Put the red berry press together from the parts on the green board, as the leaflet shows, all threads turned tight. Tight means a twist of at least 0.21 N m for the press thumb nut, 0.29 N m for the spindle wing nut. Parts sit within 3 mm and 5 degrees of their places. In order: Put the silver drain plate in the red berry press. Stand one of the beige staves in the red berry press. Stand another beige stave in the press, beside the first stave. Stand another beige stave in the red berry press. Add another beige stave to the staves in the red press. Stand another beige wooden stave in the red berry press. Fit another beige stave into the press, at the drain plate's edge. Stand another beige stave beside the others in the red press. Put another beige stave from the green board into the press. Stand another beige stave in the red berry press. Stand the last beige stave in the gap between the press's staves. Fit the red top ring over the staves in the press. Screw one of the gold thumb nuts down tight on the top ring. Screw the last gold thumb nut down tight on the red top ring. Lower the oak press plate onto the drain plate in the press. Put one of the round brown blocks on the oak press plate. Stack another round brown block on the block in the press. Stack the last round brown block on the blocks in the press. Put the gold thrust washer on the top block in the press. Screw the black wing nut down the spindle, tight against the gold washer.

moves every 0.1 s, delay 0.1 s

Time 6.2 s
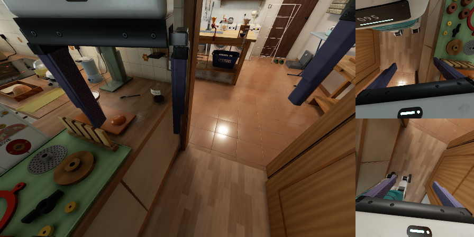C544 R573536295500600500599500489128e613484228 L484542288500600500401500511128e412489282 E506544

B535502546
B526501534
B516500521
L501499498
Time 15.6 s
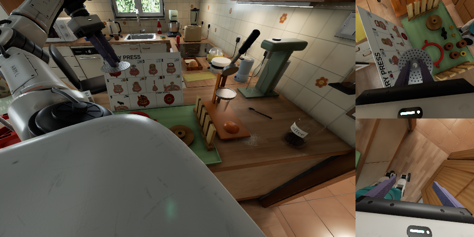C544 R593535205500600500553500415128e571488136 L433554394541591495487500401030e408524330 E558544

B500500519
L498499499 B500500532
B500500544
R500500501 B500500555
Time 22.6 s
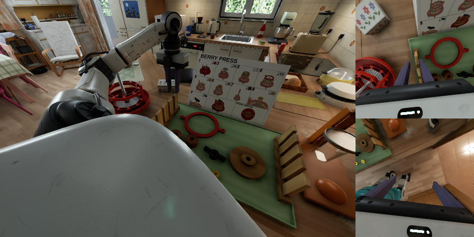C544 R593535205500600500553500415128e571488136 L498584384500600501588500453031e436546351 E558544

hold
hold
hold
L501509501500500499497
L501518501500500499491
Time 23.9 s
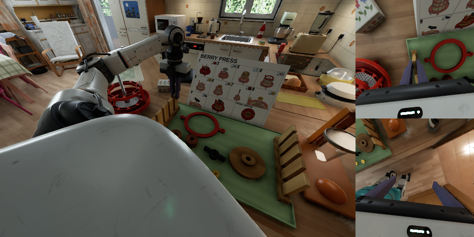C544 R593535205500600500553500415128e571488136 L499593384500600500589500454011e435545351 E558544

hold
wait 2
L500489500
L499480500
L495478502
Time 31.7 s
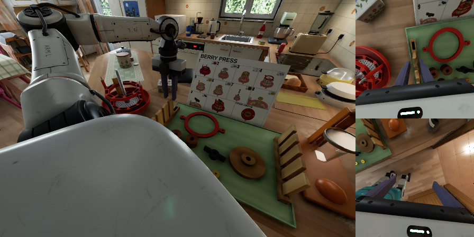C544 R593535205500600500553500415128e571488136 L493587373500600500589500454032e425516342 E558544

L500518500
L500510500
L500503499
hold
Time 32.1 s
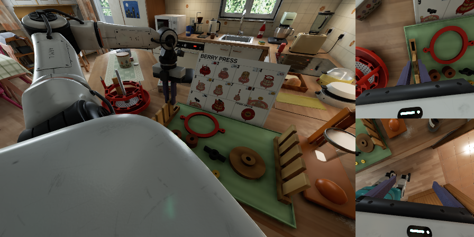C544 R593535205500600500553500415128e571488136 L493593373500600499589499454023e425518342 E558544

L500500500500500500477
hold
hold
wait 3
L500490500
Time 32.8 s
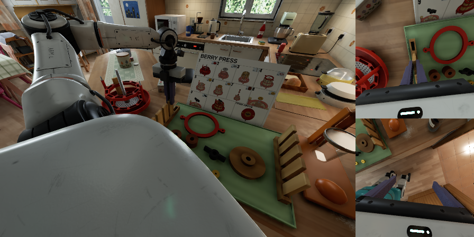C544 R593535205500600500553500415128e571488136 L493593373500600499589499454011e425518342 E558544

L500479500
L498471503501501500500
L494468507500503500500
L486467517500508500500
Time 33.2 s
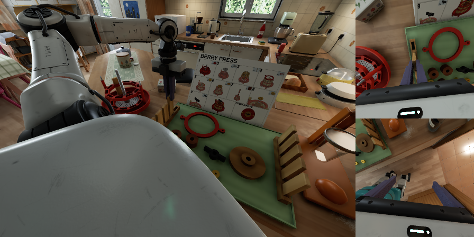C544 R593535205500600500553500415128e571487136 L493585373500600500589500454011e425516341 E558544

L478468527500513500500
L471471533500516501500
L466475534500517501500
L464478533500518501500
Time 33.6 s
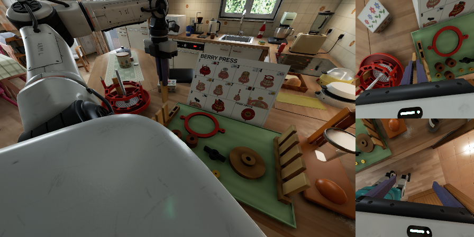C544 R593535205500600500553500415128e571488136 L484571384501600499579499439011e424514340 E558544

L462479531501519501500e502489497
L460481529501519501500e502488496
L459482527501519501500e504487497
L458484525501519501500e505488498
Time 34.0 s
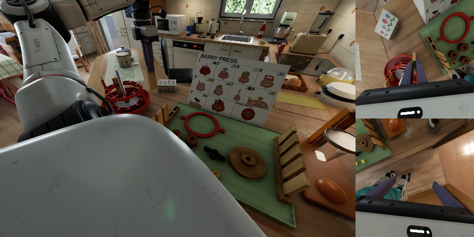C544 R593535205500600500553500415128e571488136 L468562398501600499559499420011e424511339 E558544

L457485523501519501500e506492500
L455487520500519501500
L454488518500519501500
L455489516501518501500
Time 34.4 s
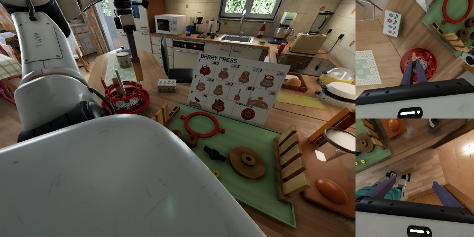C544 R593535205500600500553500415128e571488136 L449555408501600499534499406011e427507339 E558544

L458489513501516501500
L467492509500512502500
L478495506500508502500
L489498503501504501500
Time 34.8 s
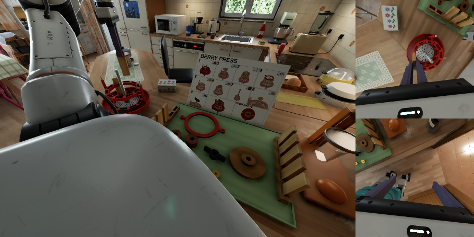C544 R593535205500600500553500415128e571488136 L432550413501600499511499401011e433507342 E558544

hold
hold
L500500500
L500501500
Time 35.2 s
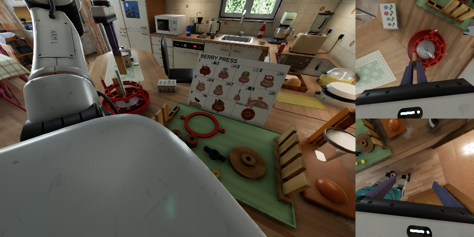C544 R593535205500600500553500415128e571488136 L429550414500600500508500400011e434507343 E558544

L500508500
L500516500
L499522501499501500500
L499524500
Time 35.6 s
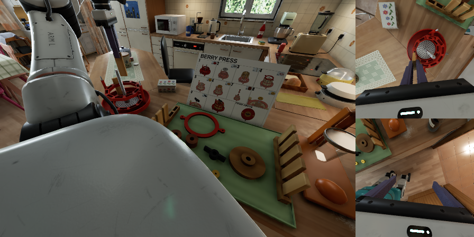C544 R593535205500600500553500415128e571488136 L429553414500600500508500400011e431509342 E558544

L500519500500500500500
L501515500
L500517500
L500523500
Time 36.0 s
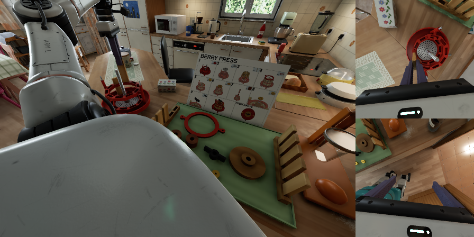C544 R593535205500600500553500415128e571487136 L429562414500600500507500400011e426513341 E558544

L500529500
L500532500
L500528500
L500521499
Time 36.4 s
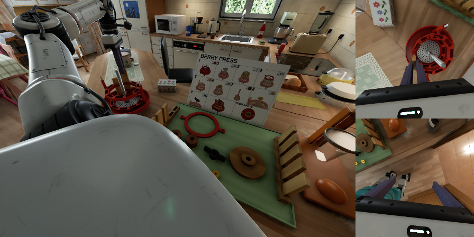C544 R593535205500600500553500415128e571488136 L429574414500600500507500400011e422519340 E558544

L500516499
L500512500500500500510
L500507500500500500508
hold
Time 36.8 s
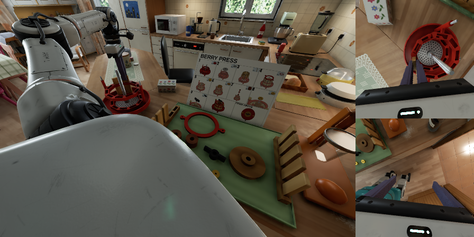C544 R593535205500600500553500415128e571488136 L429582414500600500507500400011e420521340 E558544

hold
hold
hold
hold
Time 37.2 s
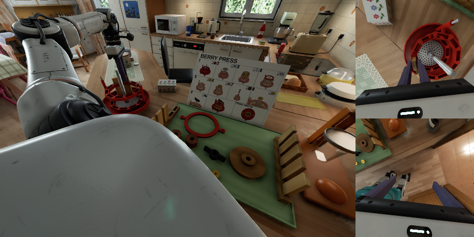C544 R593535205500600500553500415128e571487136 L429582414500600500507500400019e420521340 E558544

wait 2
L500490500
L501481500
L503478498500502500500
L507480495500506499500
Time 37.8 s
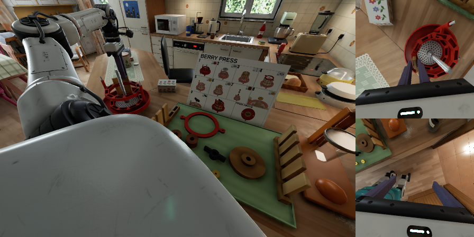C544 R593535205500600500553500415128e571487136 L429578414500600500507500400019e420520340 E558544

L512484491500511498500
L517489486500514497500
L520493483499516497500e490499491
L521494482499518496504
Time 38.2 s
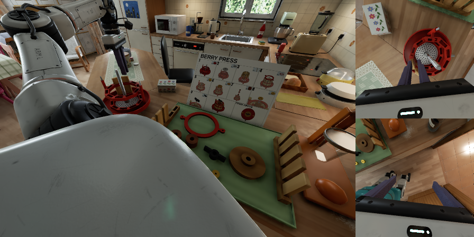C544 R593535205500600500553500415128e571487136 L434571410502600500493500400019e418517337 E558544

L521496482499518496500
L520496481499518497506
L519497480498518497500
L519497480498518496500
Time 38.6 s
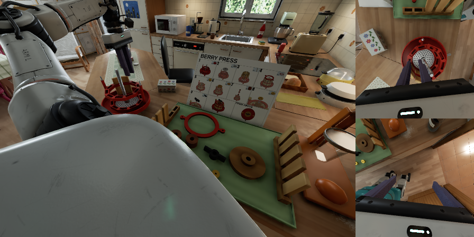C544 R593535205500600500553500415128e571487136 L443569402506600498466500406025e414516334 E558544

L518498480498518496500
L517498480498518497504
L517499479497517497500
L517500479497517497500
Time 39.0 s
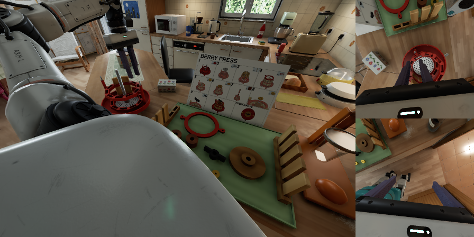C544 R593535205500600500553500415128e571487136 L451568393510599493442500419029e412516331 E558544

L516501479497518498500e499498498
L515501478497518498503e500493497
L515502477497518498500
L515502477497518497500
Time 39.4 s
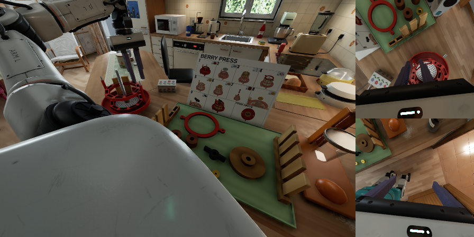C544 R593535205500600500553500415128e571487136 L458568384510599487422499437032e411515330 E558544

L514504477497518498500
L513505477496518498500e500498499
L512505477496518499500e502493499
L511505476496517499500e502496500
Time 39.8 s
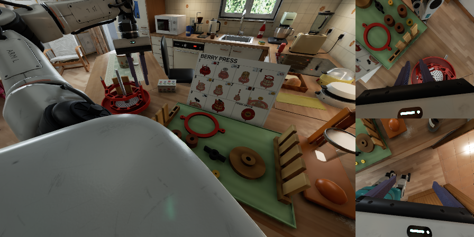C544 R593535205500600500553500415128e571487136 L464570373508598480408500461032e411515330 E558544

L511506476496517499500
L510506476497518499500
L510506476497518499500
L509507475496518499500
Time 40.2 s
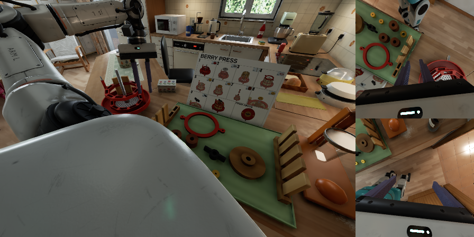C544 R593535205500600500553500415128e571487136 L468572363503596473401499487032e412515330 E558544

L509508475496518500500e503499503
L508509475496517500500e505494503
L507510474496517500500e505498504
L507510475497517500500e505504506
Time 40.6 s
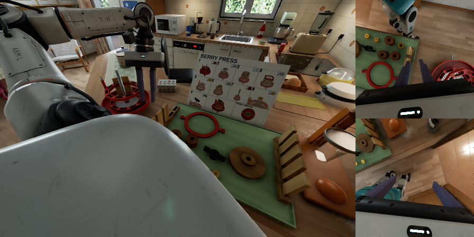C544 R593535205500600500553500415128e571487136 L472576352495595469401500515032e413515331 E558544

L506511476497517501500
L505512478497515501500
L504511483497511500500
L502508489498508500500
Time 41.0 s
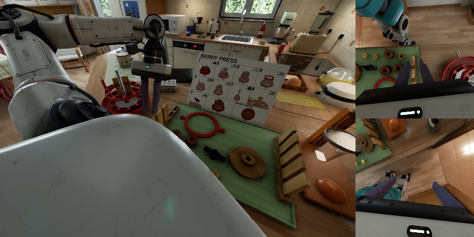C544 R593535205500600500553500415128e571487136 L475581341486593467408499539032e415517335 E558544

L501504495
hold
L500500500
hold
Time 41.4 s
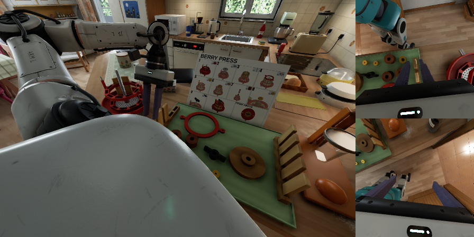C544 R593535205500600500553500415128e571487136 L475583338483593467411500545032e416518336 E558544

L500502500500500500497
L500509500
L500517500
L500520500500500500491
L500518500
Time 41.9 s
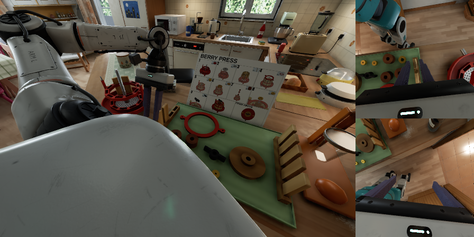C544 R593535205500600500553500415128e571487136 L475587338483593466411500545032e416519336 E558544

L500511500
hold
hold
L500499500500500500477
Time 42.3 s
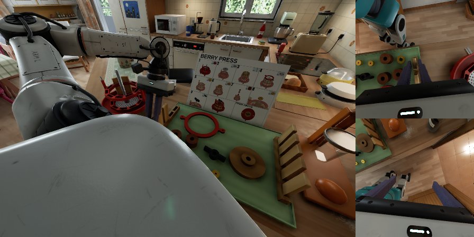C544 R593535205500600500553500415128e571487136 L475592338483593466411500545023e416519337 E558544

hold
hold
hold
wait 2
L500490500
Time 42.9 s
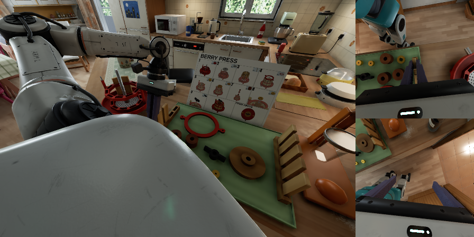C544 R593535205500600500553500415128e571487136 L475592338483593466411500545011e416519337 E558544

L500477500
L500464500
L500454500e501486496
L500449500e504470491
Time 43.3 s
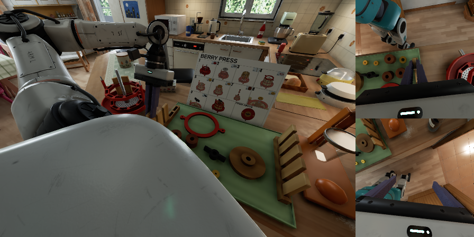C544 R593535205500600500553500415128e571487136 L475580338483593467411500545011e416518336 E558544

L500450500e507459485
L500458501500498500500e508459482
L500467504500495500500e508462480
L498475510500490500500e507469482
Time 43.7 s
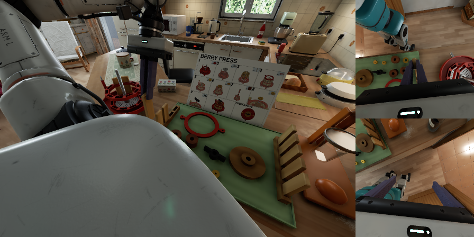C544 R593535205500600500553500415128e571488136 L475560339484593467410500544011e418503330 E558544

L497481515500485500500e505481487
L496485517500482500500e502490493
L495487518500482500500e501494495
L495489518500482500500
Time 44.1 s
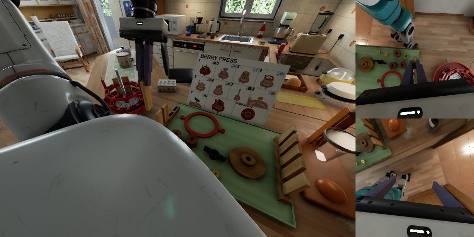C544 R593535205500600500553500415128e571488136 L474552345492593463402500522011e420494324 E558544

L495491518500481501500
L495491518500481501500
L494491517500481500500
L493492516501481500500
